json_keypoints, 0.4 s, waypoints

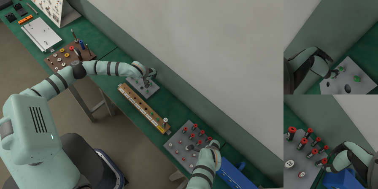R 601 -403 902, 0 0 -100, 100 0 0, 19, tips 13 17 104, 13 61 105, 5 37 63. L 682 60 884, 0 0 -100, -100 1 0, 18, tips 13 -18 104, 13 -60 105, 5 -37 63. Base. Camera 245 -326 1836, 31 33 -89, 72 -69 0
{"right": {"points": [600.9, -403.5, 1022.3, 581.2, -403.3, 902.3, 620.2, -403.3, 902.3], "thumb": [12.8, 17.2, 104.1], "index": [13.0, 61.2, 104.9], "middle": [5.3, 36.5, 62.9]}, "left": {"points": [682.1, 60.1, 1004.4, 662.8, 60.1, 884.5, 700.4, 59.8, 884.3], "thumb": [13.0, -18.1, 104.1], "index": [12.9, -59.8, 105.5], "middle": [5.4, -36.8, 62.5]}, "base": [0.0, 0.0, 0.000]}

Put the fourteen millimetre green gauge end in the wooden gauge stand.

{"right": {"points": [600.7, -403.8, 1022.2, 581.0, -403.6, 902.3, 620.0, -403.6, 902.2], "thumb": [13.0, 17.0, 104.1], "index": [12.9, 61.6, 105.0], "middle": [5.5, 36.6, 62.9]}, "left": {"points": [682.3, 60.8, 961.0, 663.3, 60.9, 841.0, 701.5, 60.6, 841.0], "thumb": [13.1, -19.0, 104.6], "index": [12.8, -59.6, 105.5], "middle": [5.4, -36.9, 62.7]}, "base": [-0.1, 0.2, 0.000]}
